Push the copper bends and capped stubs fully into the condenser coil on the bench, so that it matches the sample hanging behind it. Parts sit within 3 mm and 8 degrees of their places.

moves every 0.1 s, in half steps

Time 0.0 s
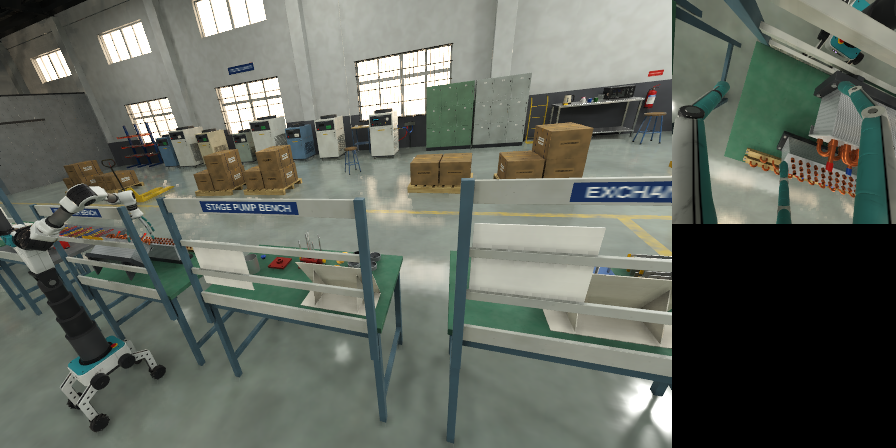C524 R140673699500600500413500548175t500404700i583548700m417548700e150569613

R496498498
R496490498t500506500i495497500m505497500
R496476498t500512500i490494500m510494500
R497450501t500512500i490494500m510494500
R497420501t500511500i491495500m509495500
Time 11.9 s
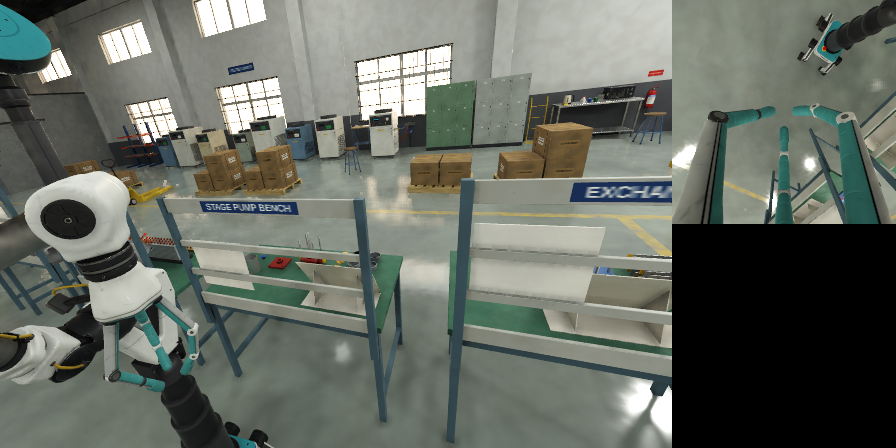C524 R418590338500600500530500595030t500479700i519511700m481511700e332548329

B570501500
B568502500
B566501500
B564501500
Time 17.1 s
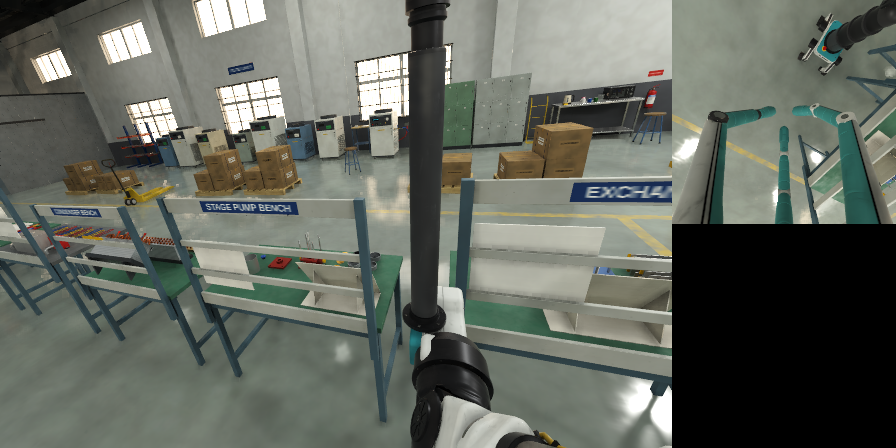C524 R638589271500600500531500595030t500479700i519511700m481511700e552548263

B579502500
B580501500
B581502499
B582501499
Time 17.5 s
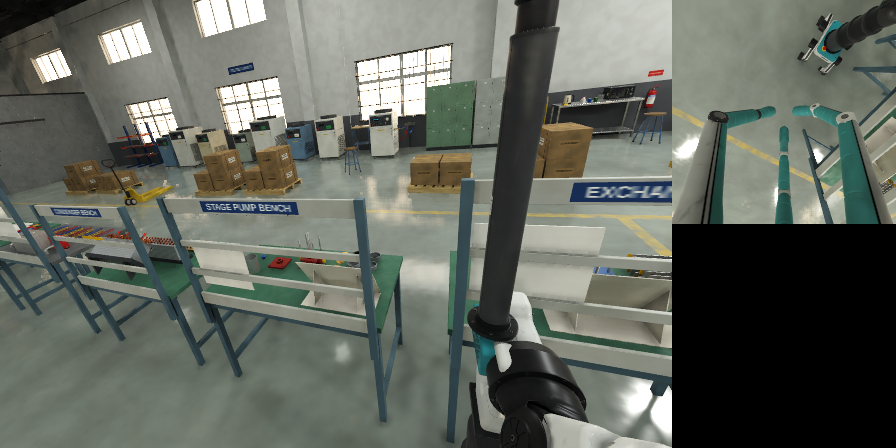C524 R669589261500600500531500595030t500479700i519511700m481511700e584548253

B582502499
B582501500
B581502500
B581501500
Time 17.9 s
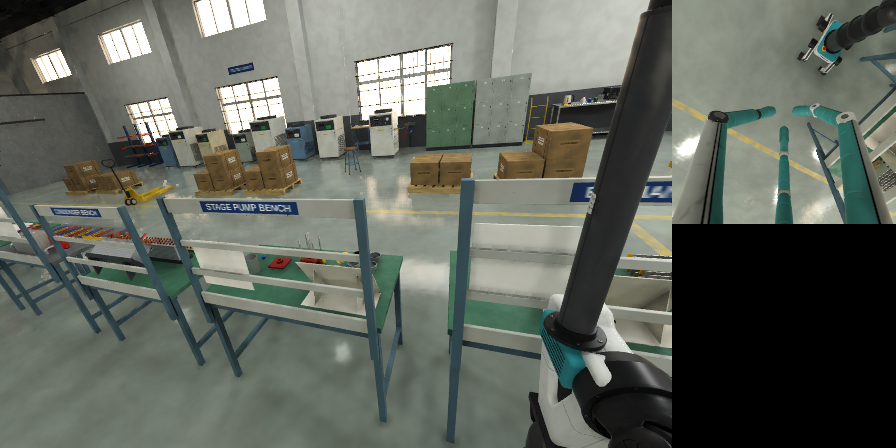C524 R702589251500600500531500595030t500479700i519511700m481511700e616548243

B581501499
B581501499
B580502499
B578502500
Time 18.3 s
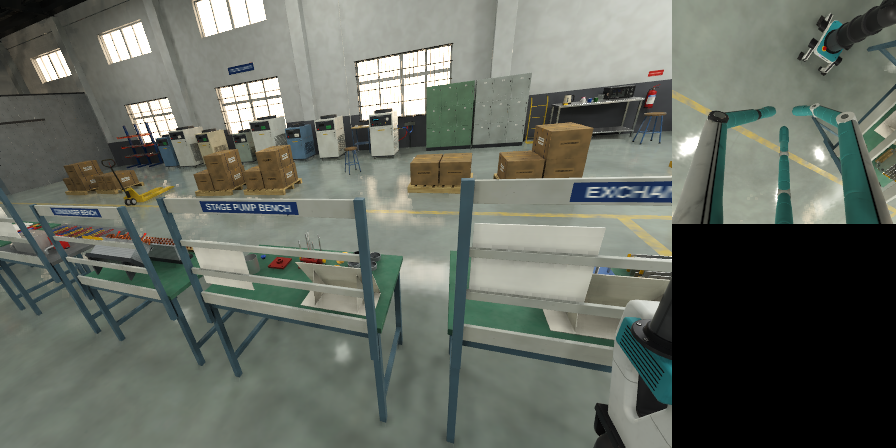C524 R733590241500600500531500595030t500479700i519511700m481511700e647548234

B577501500
B576501499
B575501499
B573502499
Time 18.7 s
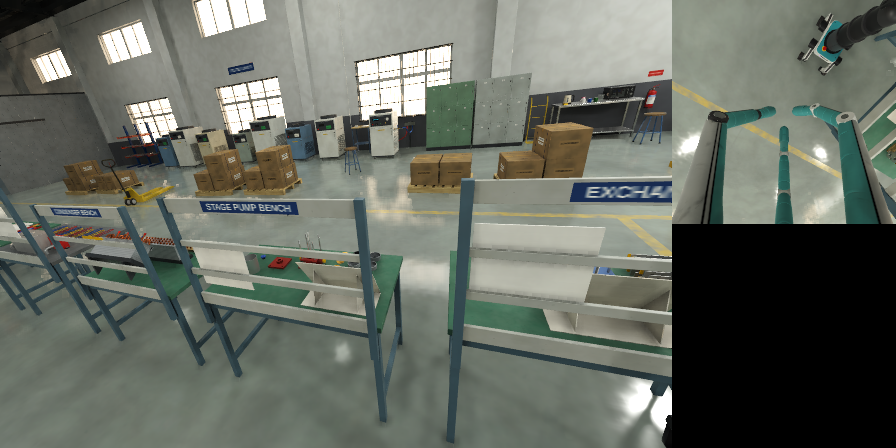C524 R762589232500600500532500595030t500479700i519511700m481511700e676548224

B571501500
B569501500
B567501500
B565502499
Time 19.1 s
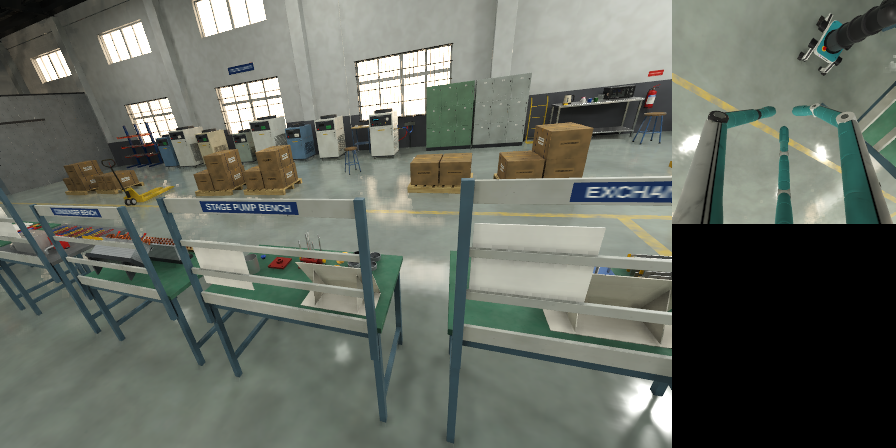C524 R790589223500600500532500595030t500479700i519511700m481511700e704548216

B563501499
B561501500
B558501500
B555501500
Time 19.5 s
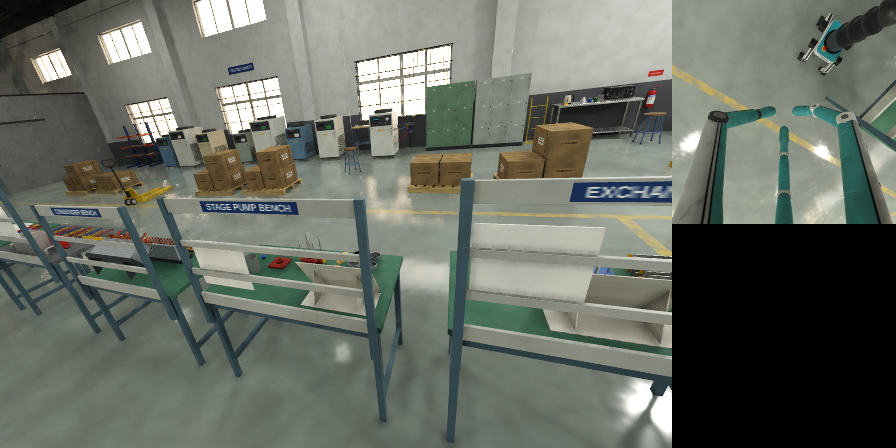C524 R814589216500600500532500595030t500479700i519511700m481511700e727548208

B552501499
B549501499
B546501500
B543501500
